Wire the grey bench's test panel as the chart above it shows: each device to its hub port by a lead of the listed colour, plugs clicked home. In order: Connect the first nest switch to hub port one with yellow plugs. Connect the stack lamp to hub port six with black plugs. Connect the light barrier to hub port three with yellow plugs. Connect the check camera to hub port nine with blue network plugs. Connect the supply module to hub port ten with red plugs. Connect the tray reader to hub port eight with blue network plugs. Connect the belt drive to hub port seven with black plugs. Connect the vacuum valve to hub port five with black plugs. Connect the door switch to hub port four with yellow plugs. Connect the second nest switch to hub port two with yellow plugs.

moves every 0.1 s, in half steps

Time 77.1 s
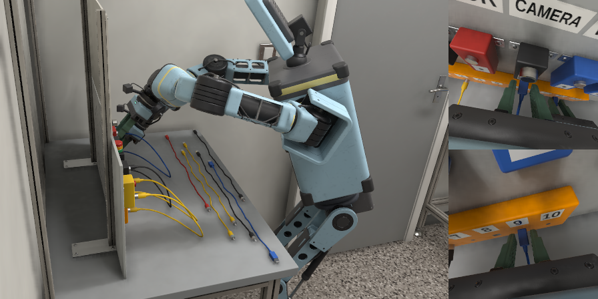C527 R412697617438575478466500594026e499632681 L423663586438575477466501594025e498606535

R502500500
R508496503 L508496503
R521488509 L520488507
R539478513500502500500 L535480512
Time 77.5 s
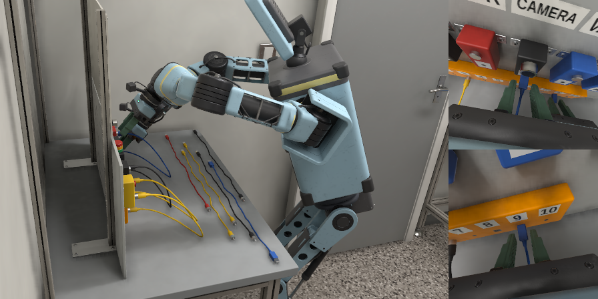C527 R415695618438575478466500594026e499629683 L426661587438575477466500594025e499605535

R555470520 L547480517500498500500
R572462527502504500500 L557478520500496500500
R586458534500506500500e516430559 L568478522500494500500
R593458540500512500500e522432559 L571484519500490500500
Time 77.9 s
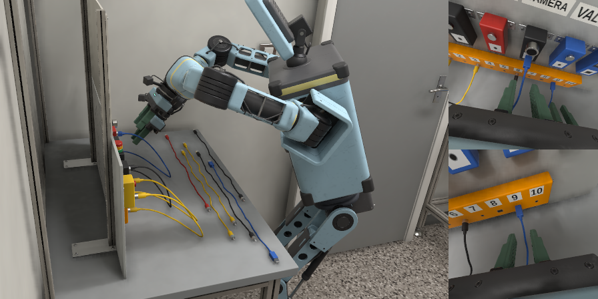C527 R432687624436575480470500595026e501617696 L440656591438575475463500593025e501601535

R589462548500518498500e522450555 L573494513500484498500
R576472555500522498497e521462551 L568506504500478498497
R558486562500530498500 L566520494500472498500
R539498570500538498500 L563532482500464500500
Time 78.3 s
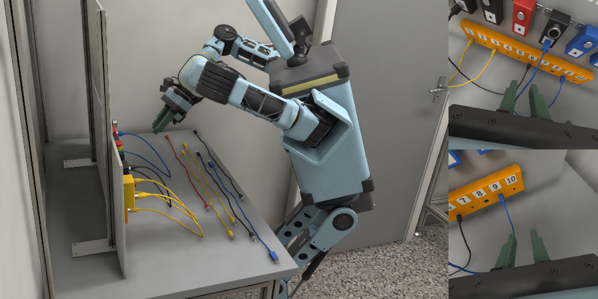C527 R447681637434575493489500599026e506608707 L455658591444575465446500584022e501598537

R521508577502544500500 L562540470500458500500e493504516
R511518581502548500500 L562548464500456498500
R506522586500552498500 L562552462500452498500
R506526586500552498500 L562554460500450498500e495502514
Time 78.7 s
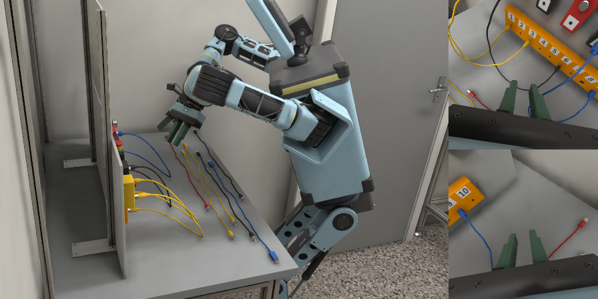C527 R449685653436575514521500598023e507608711 L467668584457575450424499564022e499601540

R504524586500552500500 L562554460500452498500e497500512
R506524586500552500500 L564550462502452500500e492518503
R505524584500552498500 L566552462502450498500e490530493
R505524582500552498500 L564552460500450498500e491530487
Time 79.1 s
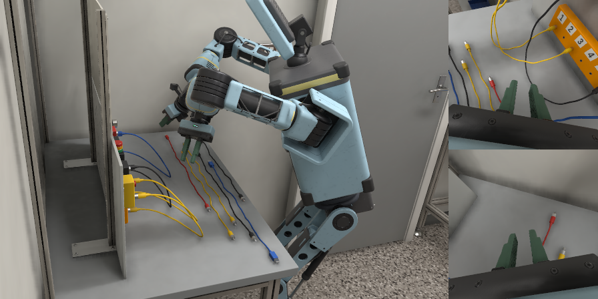C527 R451691674449576540561500579023e507612714 L483681575481576438404499528022e498604541

R508526586500554498500e501518516 L564556462500450498500
R507524580500552500500e501516512 L560552466502452500500
R507530572500548500500e499524510 L556556470502456500500
R508538560500542500500e497530508 L548558475500460498500
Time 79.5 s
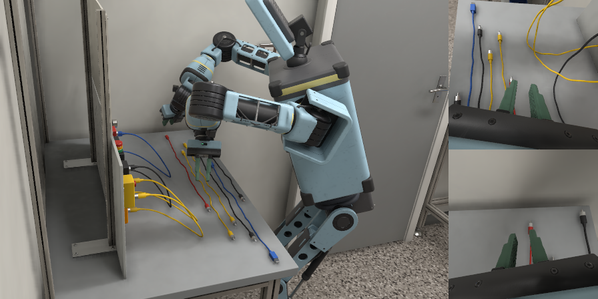C527 R452696689465576555584500554023e507617717 L494692568501577436400499497022e496612537

R505534550500534500500 L539552479500466500500
R504534536500526500500 L527546486500476500500e497540478
R503532522500518500500 L518538493502484500500e497542486
R503524510500510500500 L510528495502490500500
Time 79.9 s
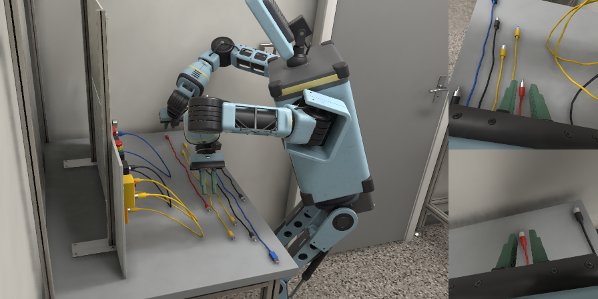C527 R454705698478576561594500534023e506622718 L501703565515577438403500476022e495620533

L504514498500496500500
R498500500
hold
hold
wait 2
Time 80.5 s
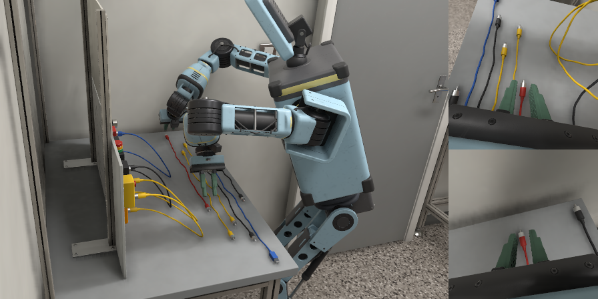C527 R453705698478576561594500533023e506623718 L501704564515577438403499476022e495622533

R500500498
hold
hold
hold
R492516503500498498500 L496516496500494500496
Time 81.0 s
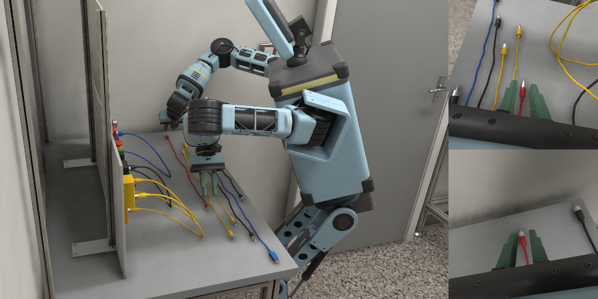C527 R453705697478576561594500533023e506624718 L501704564515577438403499476022e495622533

R486534503498494498500 L492534495500490498500
R488546503498494500500 L492544495500492498500
R492542503500496500500 L494542498500494500500
R496534502500498500500 L498532498
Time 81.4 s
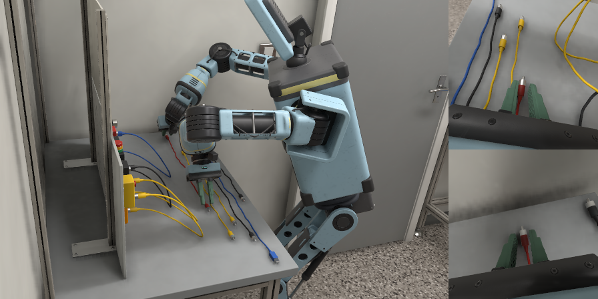C527 R451714698477577560593500537023e505629716 L500712563520576438405500470018e494628534

R498522500 L500520500
L500510500
R500504500500500500477 L500508500502500500481
hold
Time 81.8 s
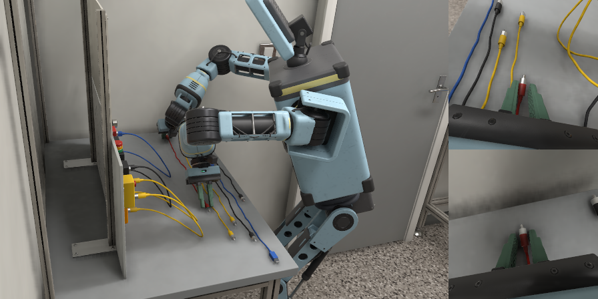C527 R451716698476577560593500537019e505631716 L500714563520576438405500469017e494629534

hold
L498508500
hold
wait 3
R498488498 L496492500
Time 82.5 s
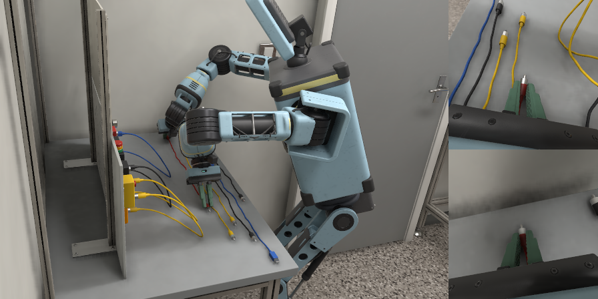C527 R451716698476577560593500537012e505631716 L500714564521576438405501469012e494629534

R498474498 L496478500
R500464498 L498468500
R504466498 L502466502
R502464500 L502464502
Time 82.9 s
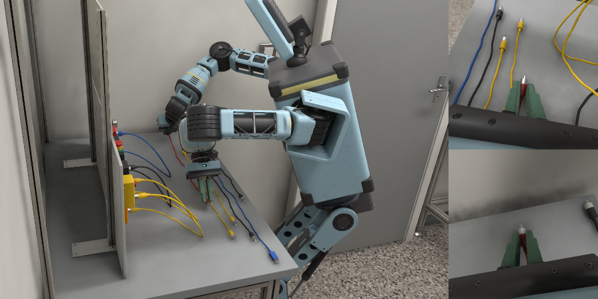C527 R451710698476577560593500537012e505627717 L500708564520577439405500469012e495626532

R500468500 L498466502
R500480498 L498480500
hold
L500500500
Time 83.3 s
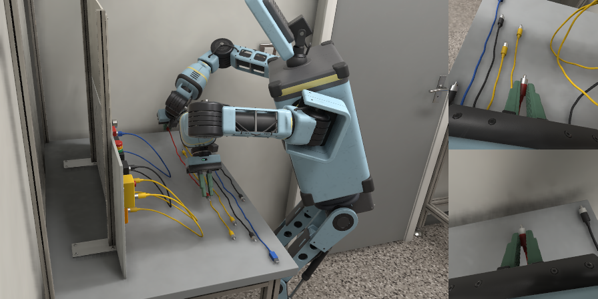C527 R451705697476577560593500537012e506624718 L499704564520577439405500469012e496623531

hold
hold
hold
hold
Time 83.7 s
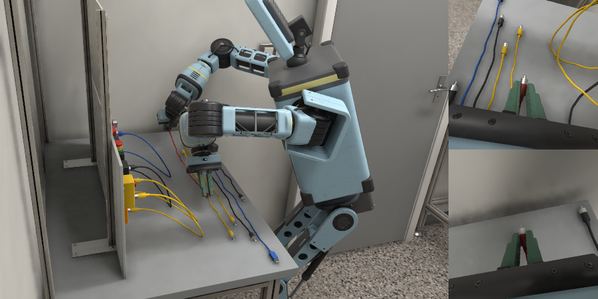C527 R451705697476577560593500537012e506624718 L499704564520577439405500469012e495623532

R500486498500494500500 L498486504500506500500
R501470492502488500500 L495470508500512500500
R499454488504482500500 L491456515500518502500e501466518
R497448486506478498500 L485452523498524500500
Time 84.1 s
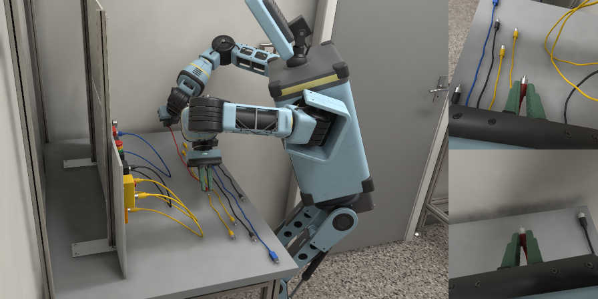C527 R451699696471576559589499545012e507620719 L498698566514577438403500477012e496619533

R491440483506470498500 L472448536498530500500
R485436479506464498500e514450503 L461446549500536500500
R476432473508458497500e516450505 L452446565500542500500e500442568
R472434470508454497500e516460507 L443452576498548502500e501446584
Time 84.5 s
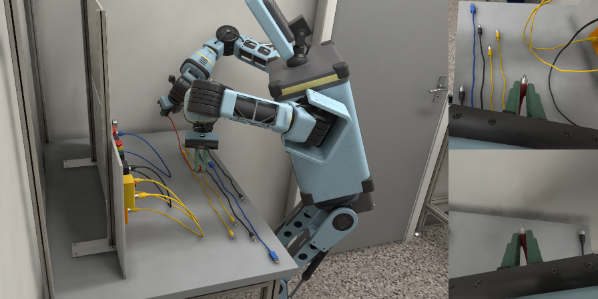C527 R448685691458574553574495567012e510610720 L490686577497576435400500504012e495609544

R466440470508452497500e516466507 L434464589498550502500e497470580
R462450468510450497500 L426476599500550500500e497488578
R458454467510450497500 L423480605500550502500
R458454465508448497500 L423480609500552502500
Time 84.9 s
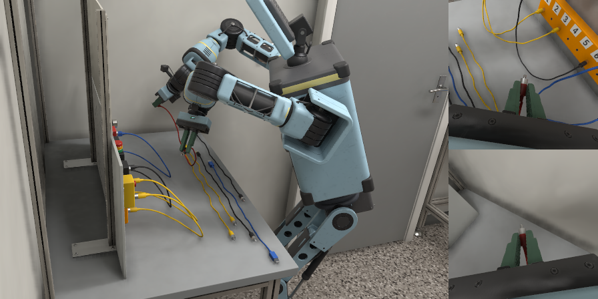C527 R439673684442572539544488589012e513603721 L475679598473575440409500541012e495605562

R460456465508448497500 L423482609500552502500
R460454465508450499500 L423484609502552502500
R460458465508452499500 L421488603500550502500
R460464465508454499500 L420496591500548502500
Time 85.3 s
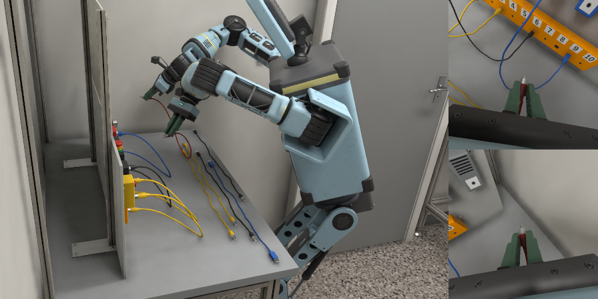C527 R430664676432571519508481598012e515601723 L458675621453575454430500572012e496607576

R460472467508458497500 L419508575502544502500
R458482469508462497500 L418520558502538502500
R454494471506468500500 L416536536500532502500
R450502473504474500500 L413546518500528502500
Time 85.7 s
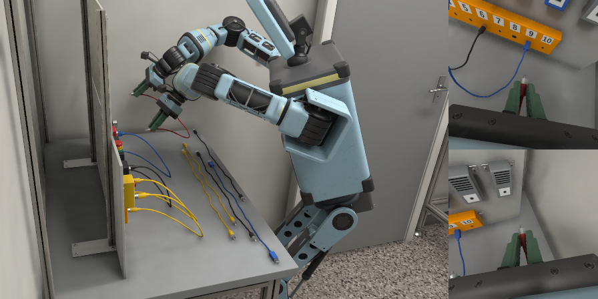C527 R422659670430571504482476595012e514602721 L443678634442575467451500587012e496613583

R448512475504482500500 L414552500502520502500
R450516477502486500500 L417554483502514502500
R455516481502490500500 L428550477502510502500
R461514485 L440540478502506502500
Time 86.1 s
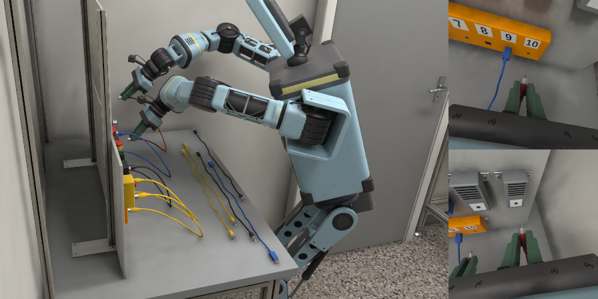C527 R410663665431572496468474591012e508608714 L423690633437574476465500594012e494624583

R467512486500498500500 L453528481
R471510490500498500500 L463520486500502500500
R484504495 L479510491
hold
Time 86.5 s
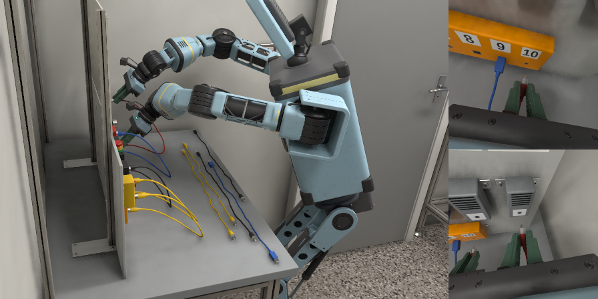C527 R404665662431572496467474591012e505612708 L415695630437574478467500594012e494630584

hold
hold
hold
hold
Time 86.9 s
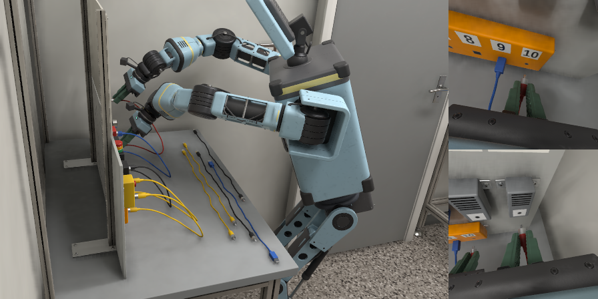C527 R404665662431572496467474591012e505612708 L415694630437574478467500594012e494630584

L500502500
R500500500
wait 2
R492502499 L492500497e495506492
R484502497 L486500493
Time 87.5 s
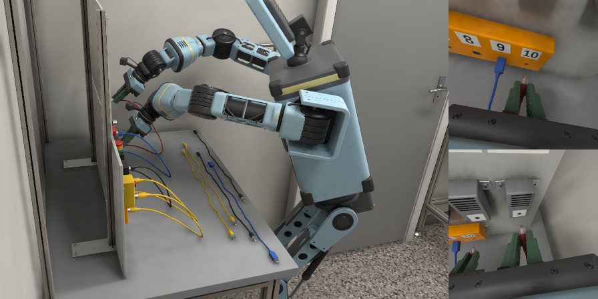C527 R403665662431572495467474591012e505613708 L414695630437574478467500594012e493630583

R482502495 L481500491
R482490493 L480490493
R486502495 L488502493
R484502495 L486502495
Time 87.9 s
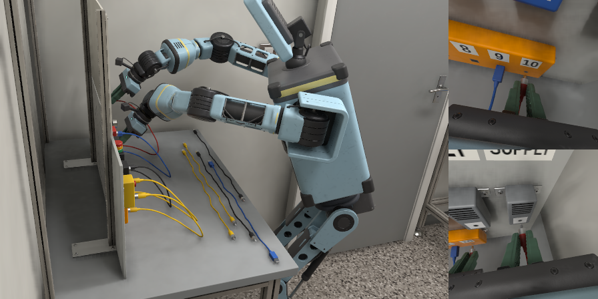C527 R400665661431572496467474591012e503615704 L411694628437574478466500594012e493632584

R482500495 L482500495
R482500495 L482502493
R480500495 L479500491
R474500494 L473502490
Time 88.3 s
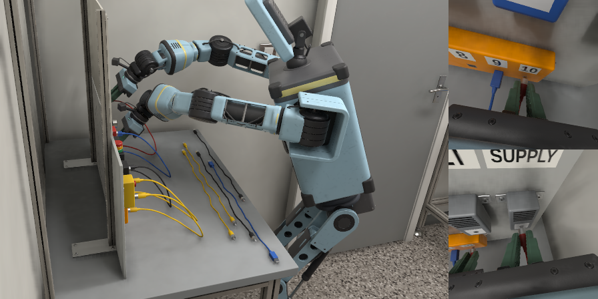C527 R397665660431573496467474591012e502618700 L408695627438575478467500594012e493634585

R474500494 L473502490
R476500496 L473502490
hold
hold
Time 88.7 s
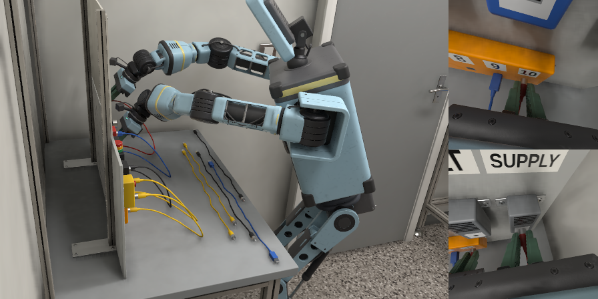C527 R396665660432573496467474591012e501619697 L407695627438575477466500594012e494636587

hold
R492500499500500504500 L492500497500500502500
R502502502500500500512 L502500500500500500512
R504502502 L504500500
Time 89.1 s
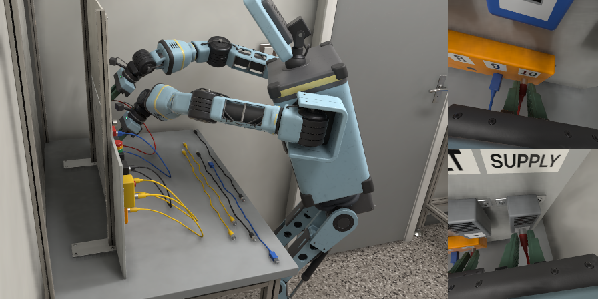C527 R396665660433574496467474591023e501618699 L407695626439576477466500594022e493634586

hold
hold
R504496502 L502498502
R514492503 L514492505
